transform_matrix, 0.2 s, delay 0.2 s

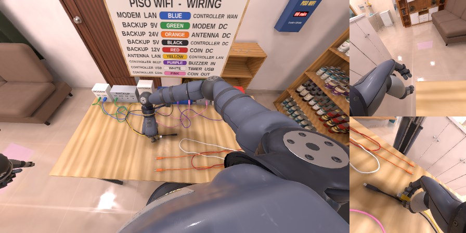R 427 -69 19, -5 -10 -99, -89 45 0, 10, tips 15 34 125, 24 59 126, 6 59 125, -10 41 58, -22 41 53. L 444 419 174, 35 -4 -93, -11 -99 0, 22, tips 14 -28 124, 23 -65 125, 7 -66 125, -10 -40 66, -22 -39 59. Base. Head -26 54. Camera 116 -32 624, 52 -25 -81, -44 -90 0
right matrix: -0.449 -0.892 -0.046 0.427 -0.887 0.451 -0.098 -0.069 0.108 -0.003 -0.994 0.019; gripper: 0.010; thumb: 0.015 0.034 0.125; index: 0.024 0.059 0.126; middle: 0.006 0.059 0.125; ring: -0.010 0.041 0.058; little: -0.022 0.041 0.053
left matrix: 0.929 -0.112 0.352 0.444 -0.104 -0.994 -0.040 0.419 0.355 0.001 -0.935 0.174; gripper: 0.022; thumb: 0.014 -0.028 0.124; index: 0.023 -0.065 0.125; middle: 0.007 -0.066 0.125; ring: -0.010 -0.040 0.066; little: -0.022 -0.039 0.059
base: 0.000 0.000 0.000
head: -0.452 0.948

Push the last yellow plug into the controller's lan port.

right matrix: -0.356 -0.934 -0.038 0.434 -0.927 0.358 -0.111 -0.075 0.117 -0.004 -0.993 0.065; gripper: 0.000; thumb: 0.019 0.063 0.112; index: 0.021 0.044 0.120; middle: 0.006 0.045 0.118; ring: -0.010 0.042 0.056; little: -0.022 0.041 0.051
left matrix: 0.929 -0.112 0.353 0.444 -0.104 -0.994 -0.040 0.419 0.355 0.000 -0.935 0.174; thumb: 0.015 -0.028 0.124; little: -0.021 -0.039 0.058
